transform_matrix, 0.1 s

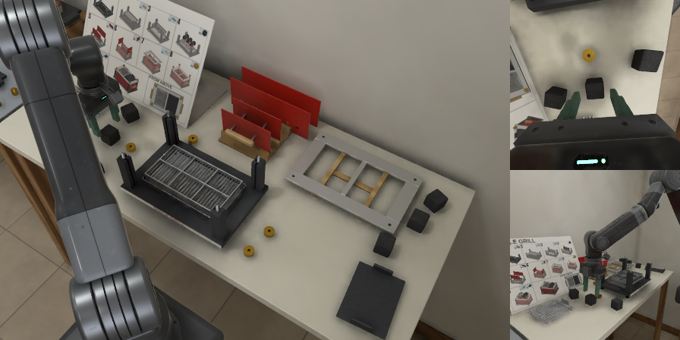R 446 452 60, 0 0 -100, -100 4 0, 56. Base. Camera -95 -343 984, 53 33 -78, 55 -84 2
matrix: -0.041 -0.999 0.002 0.446 -0.999 0.041 0.002 0.452 -0.002 -0.002 -1.000 0.060; gripper: 0.056
base: 0.000 0.000 0.000

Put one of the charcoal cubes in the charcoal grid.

matrix: -0.041 -0.999 0.002 0.445 -0.999 0.041 0.002 0.453 -0.002 -0.002 -1.000 0.041
